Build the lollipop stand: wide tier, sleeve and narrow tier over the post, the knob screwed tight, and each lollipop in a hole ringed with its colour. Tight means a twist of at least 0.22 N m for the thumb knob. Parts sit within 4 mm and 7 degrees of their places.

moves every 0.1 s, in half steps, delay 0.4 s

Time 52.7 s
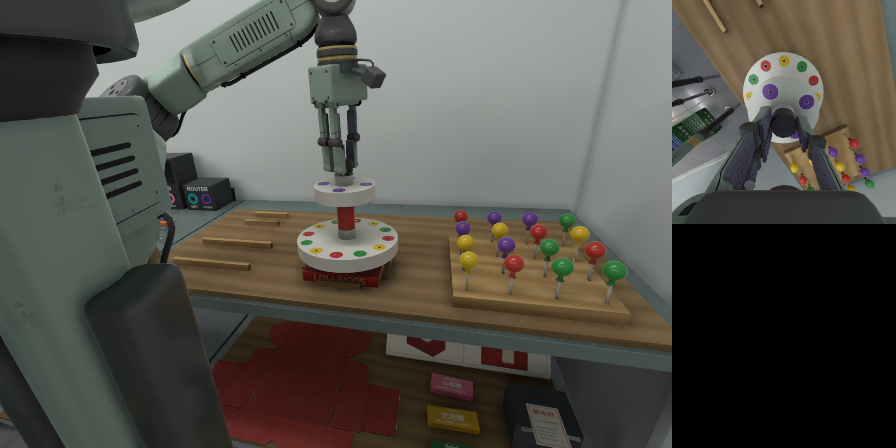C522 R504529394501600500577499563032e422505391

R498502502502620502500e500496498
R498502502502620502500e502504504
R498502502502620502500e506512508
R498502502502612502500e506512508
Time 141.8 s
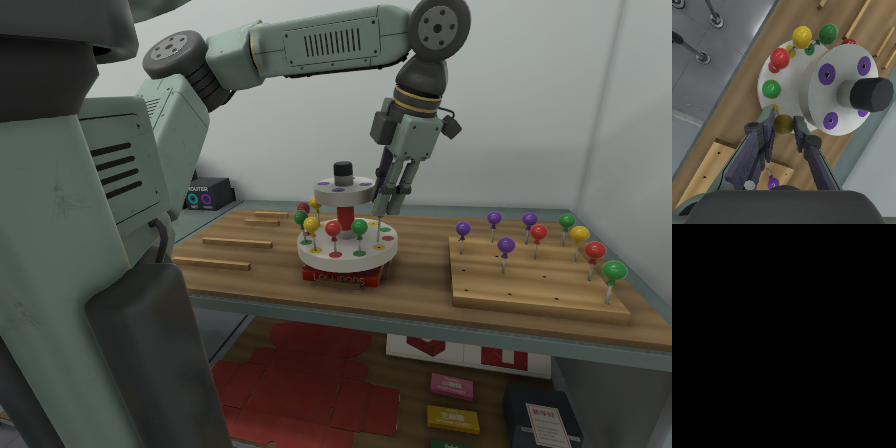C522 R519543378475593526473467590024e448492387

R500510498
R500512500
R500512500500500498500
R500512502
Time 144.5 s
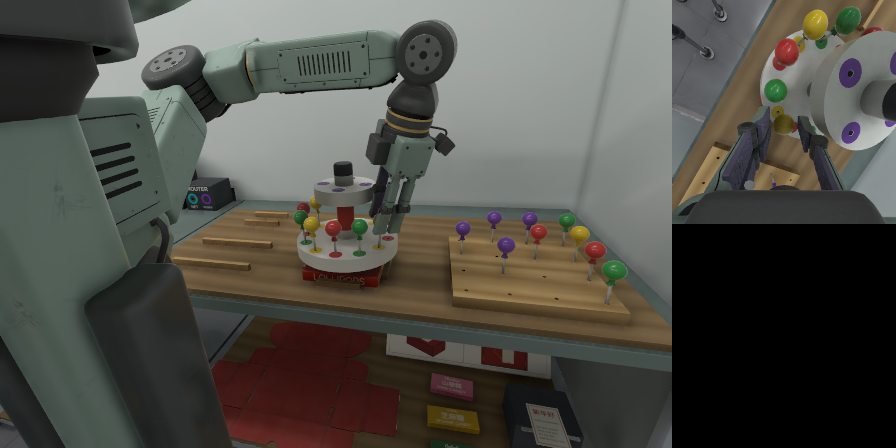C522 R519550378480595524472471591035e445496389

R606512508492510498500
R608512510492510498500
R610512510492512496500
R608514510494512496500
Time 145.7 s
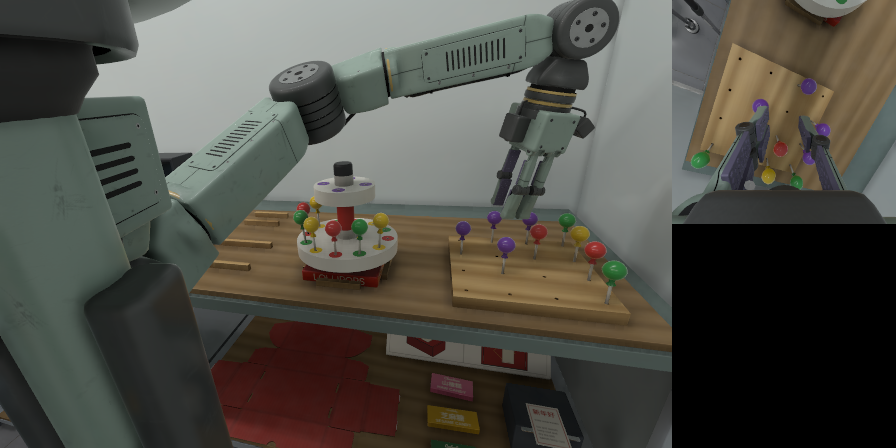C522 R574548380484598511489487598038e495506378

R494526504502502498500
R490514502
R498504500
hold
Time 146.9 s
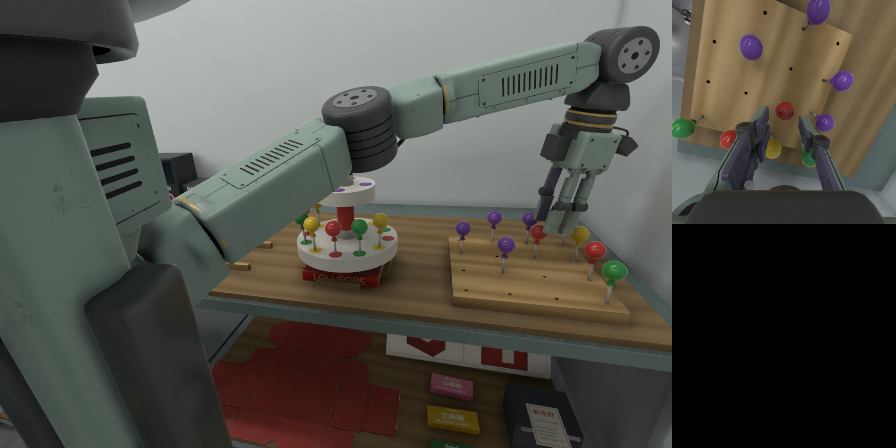C522 R590557382488599508497491600038e510514369

hold
R500496500
R500478500
R494460502502498500500
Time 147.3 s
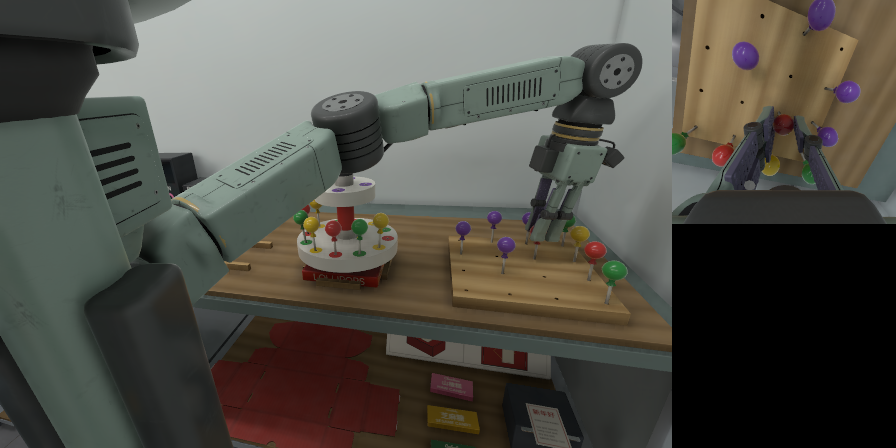C522 R588561383488599507497492600024e506515374

R468450503504486502500
R438452504506472502500
R410464505506460504500
R392478506506454506500
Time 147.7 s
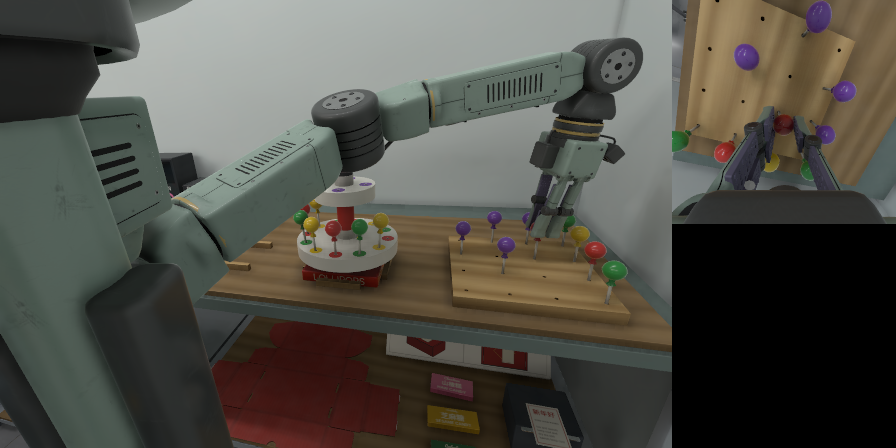C522 R588558383488599507496492600024e506515373

R386486506506450508500
R386488508506450508500
R384490508506450508500
R386490508504454508500
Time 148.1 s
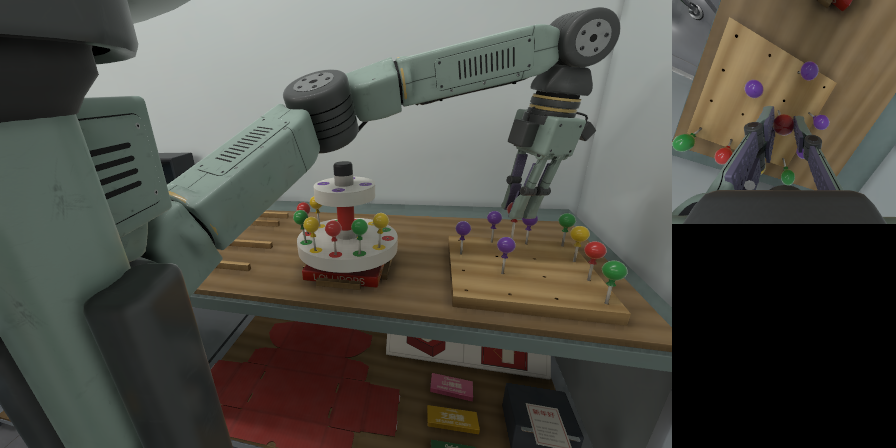C522 R574550384485598509476487596024e497508378

R388478508502458508500
R392464508502462508500
R402460508502468508500
R418468505502474506500
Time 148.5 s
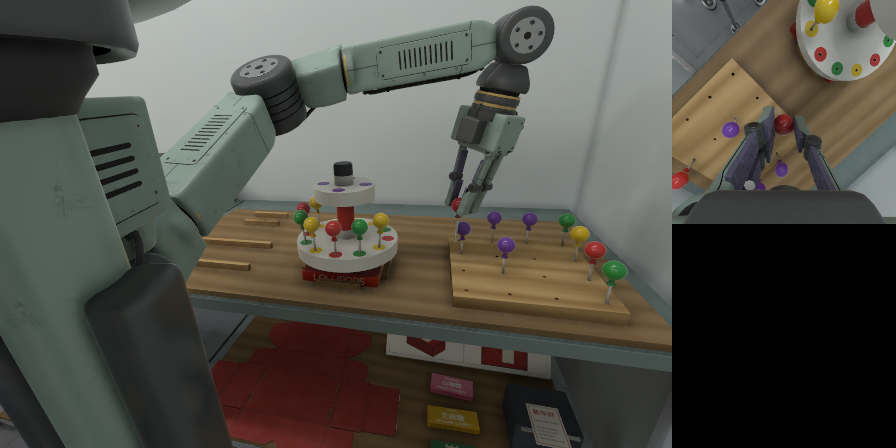C522 R551547386478597508446481582024e477502386

R448490504500484504500
R476514503
R496520502
hold
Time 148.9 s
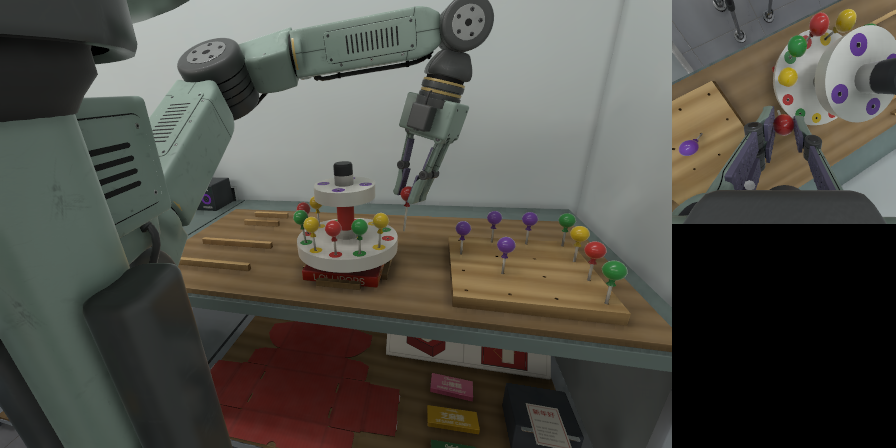C522 R530541388472596504428477565024e459495388

R500502500
hold
R500502500
hold
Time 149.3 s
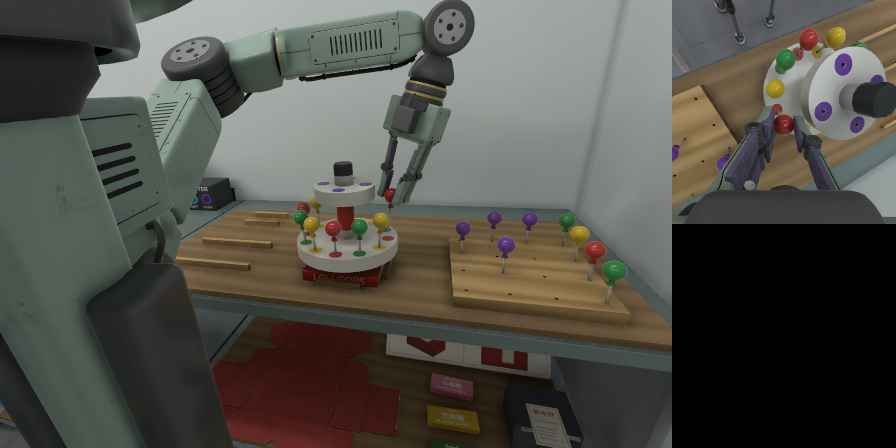C522 R525542388471596502425476562024e453494388

hold
R500504500
R500506500500500498500
R500508500
R500508500
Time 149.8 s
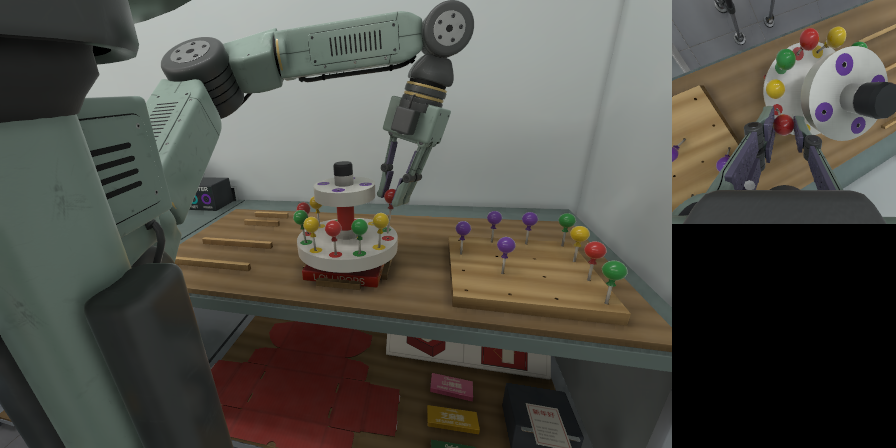C522 R525543388471596503425476562024e453494388

R500510500
R500512500
R500512500
R498512500
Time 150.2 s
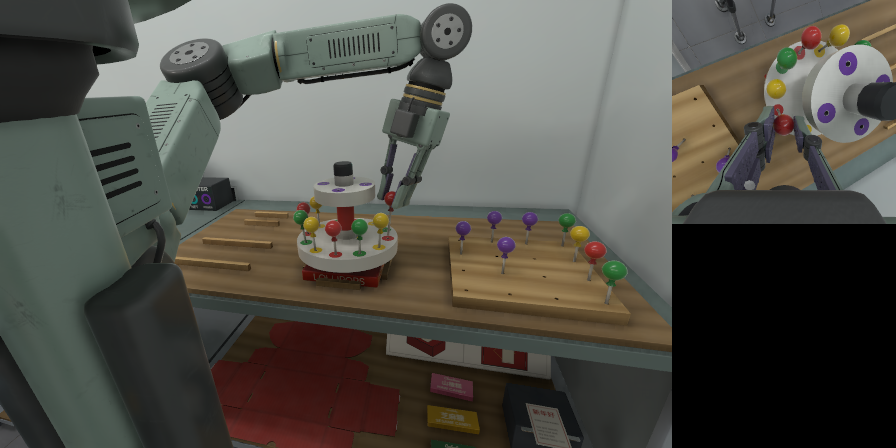C522 R525544388472596502425476562024e452495388

R498510500500500498500
R498510500498500496500
R498510500
R498512502
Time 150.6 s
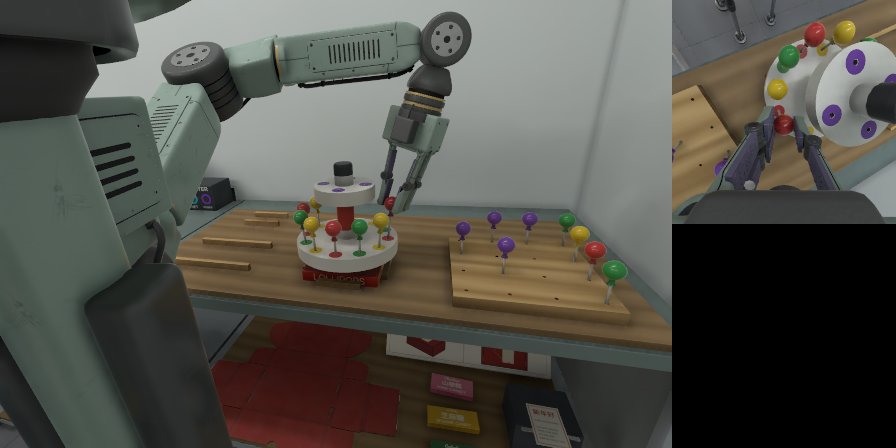C522 R525546388472596502425476562024e452496389

R498512502500500498500
R498510500
R500506500
R500502500
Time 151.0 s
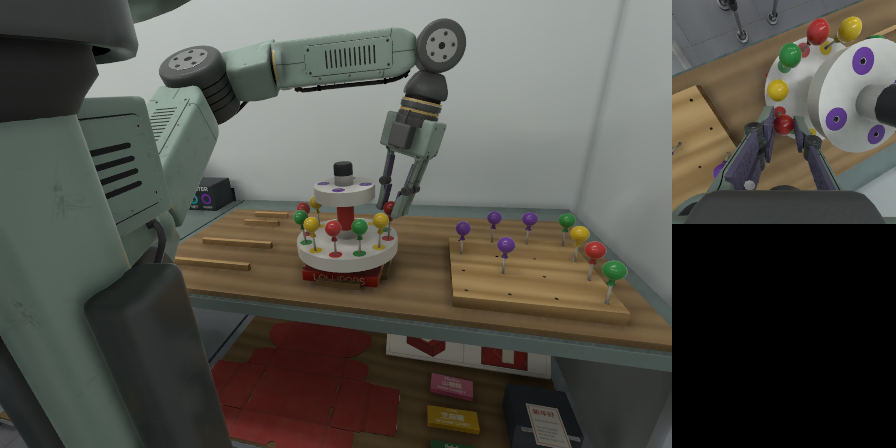C522 R524549388473596502425478562024e451497390

hold
hold
R500502500500500500510
R500502500500500500507
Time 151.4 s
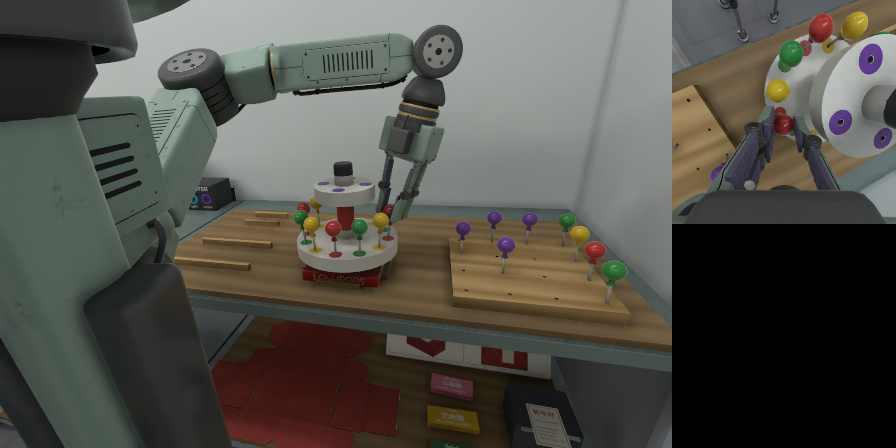C522 R524550388474597502425479562024e450497390

hold
hold
R504488500
R508468500
R530462491500496498507
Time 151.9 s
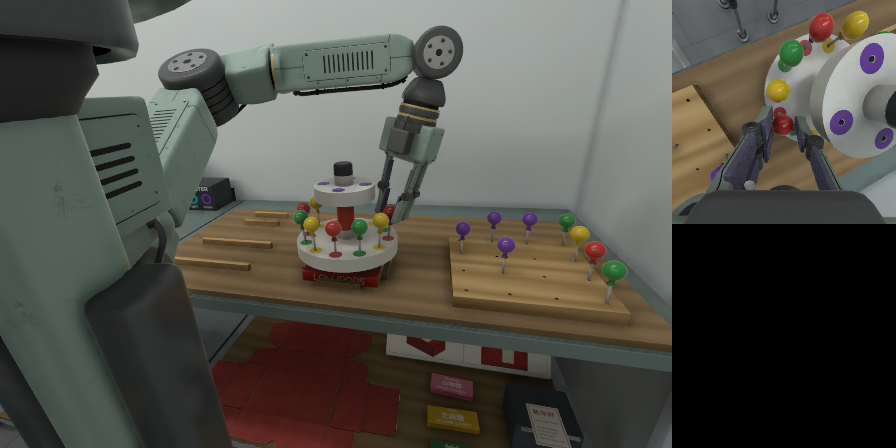C522 R524550388474597502425479562031e450498390

R561470478498490498500
R587488467498486498500
R599502460498482496500
R602510456498480496500
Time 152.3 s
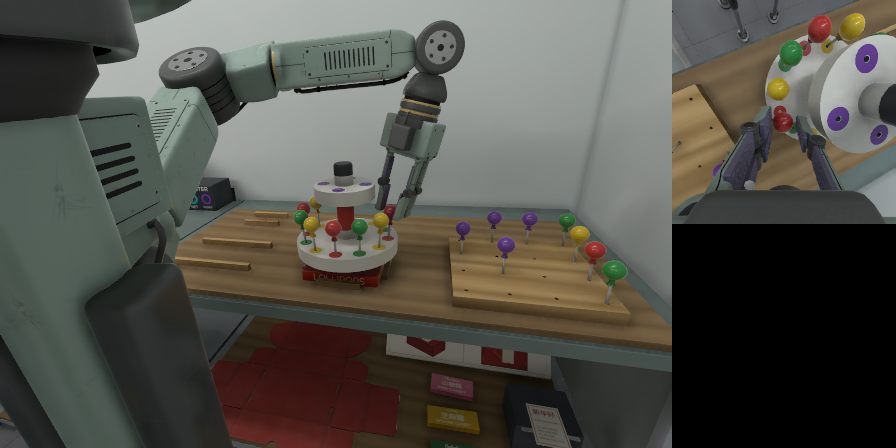C522 R525548388474597502425479562031e451497389

R604512456498480496500
R606514456498480496500
R604514454498480496500
R604514454498480496500
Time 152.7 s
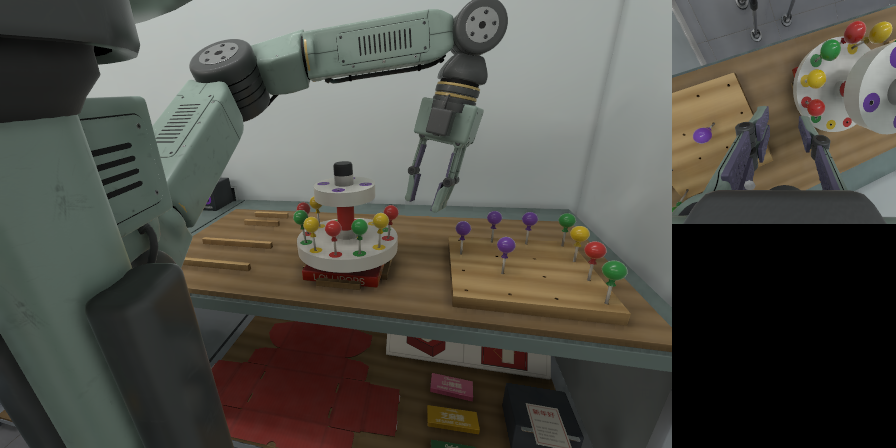C522 R540544382476597498419481555038e465496387

R606516454498480496500
R604516456498482496500
R606516456498482496500
R600518456498482498500
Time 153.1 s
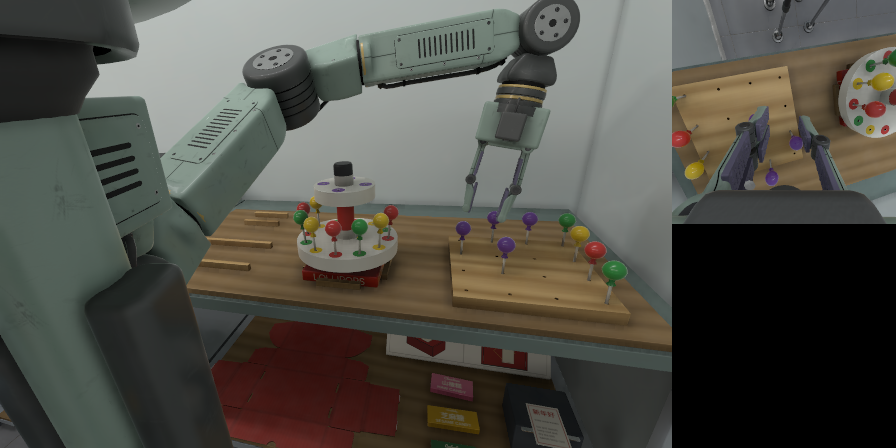C522 R562546373478597493411483543038e486500381

R590522454498484498500
R566528457498490498500
R529532467
R503528480500498498500
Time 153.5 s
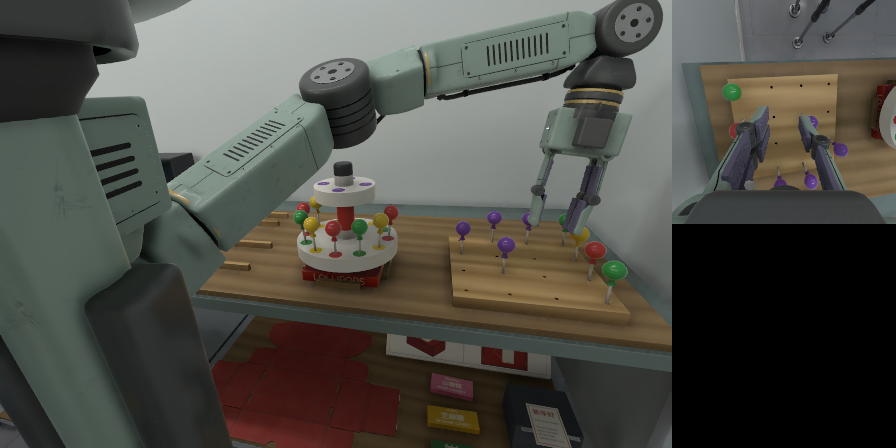C522 R583549363481597488406486531038e506506369

hold
hold
hold
hold
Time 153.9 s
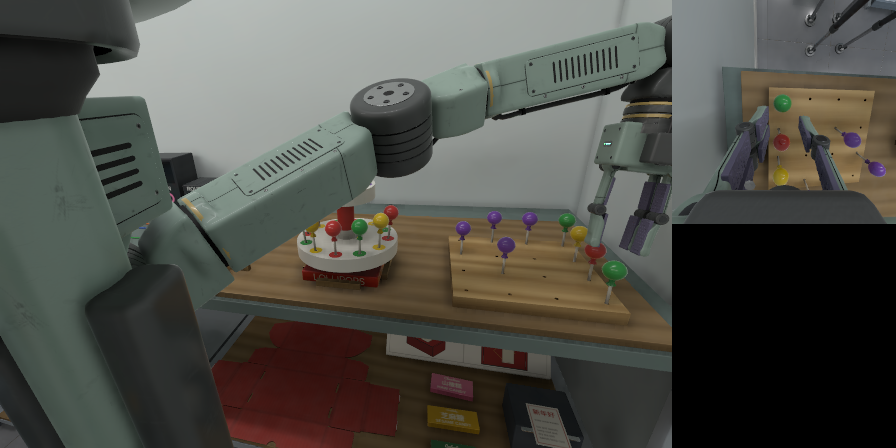C522 R596555354482597485404486524038e519513356

R494512490
R491524480502500500496
R491526480
R493518486
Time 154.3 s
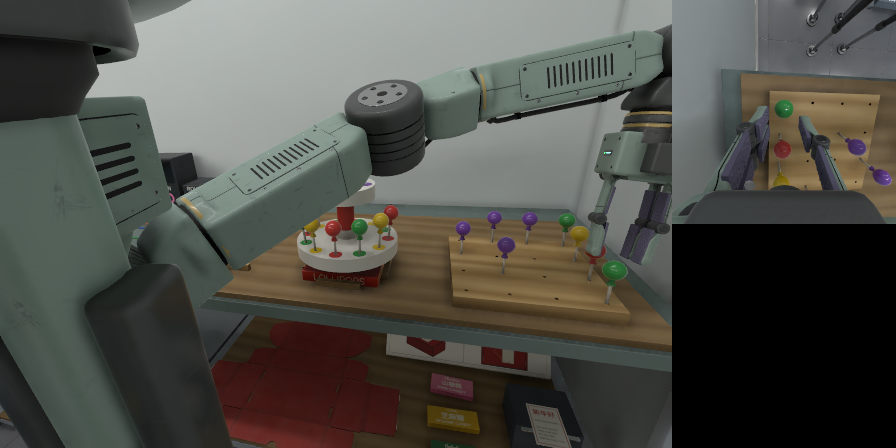C522 R596556353483597485404487524038e518513358

R498508494
hold
hold
R500500500500500500487
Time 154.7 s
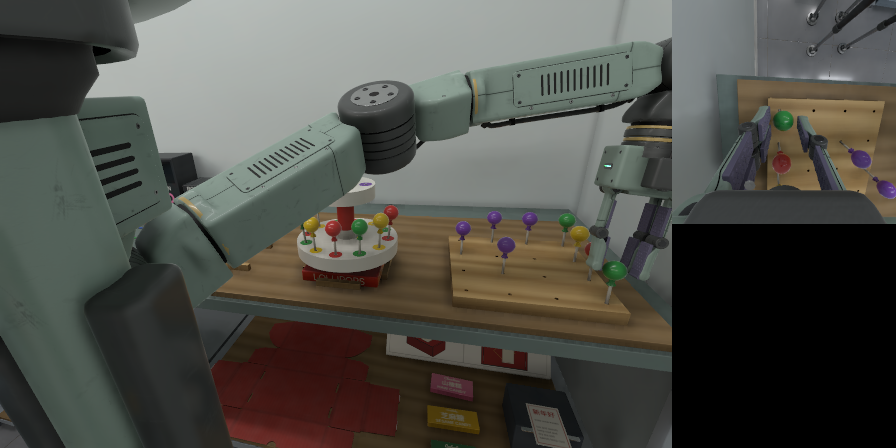C522 R594560350483598486404487524034e516513362

hold
hold
hold
hold
hold
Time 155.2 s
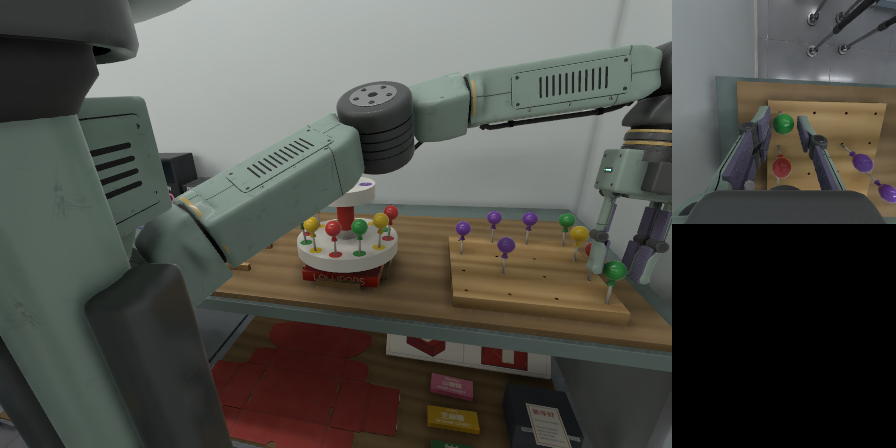C522 R594561349483597485404487523034e515513362

R500498500500500500496
R500480500
R496460502
R475448515500498502500
R447452532
